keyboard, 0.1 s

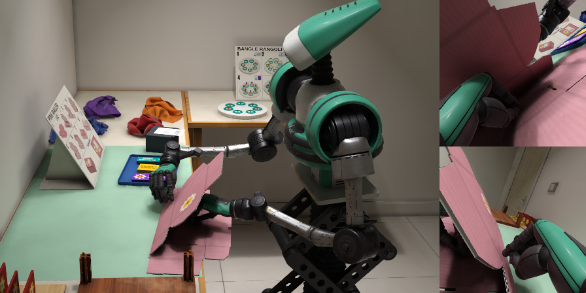R -138 831 1753, 13 74 -66, -30 -60 -74, 0, tips 14 50 116, 24 47 125, 4 46 124, -12 47 122, -28 49 110. L -50 871 1699, -63 75 21, 71 67 -23, 0, tips 15 -44 123, 20 -52 126, 4 -49 125, -12 -51 122, -27 -53 110. Base. Camera 1688, 1 35 94, 100 -3 0

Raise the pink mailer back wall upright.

R> a12 r3 k3 l4 L> thumb -2 6 4 index 1 -3 2 middle 0 -3 0
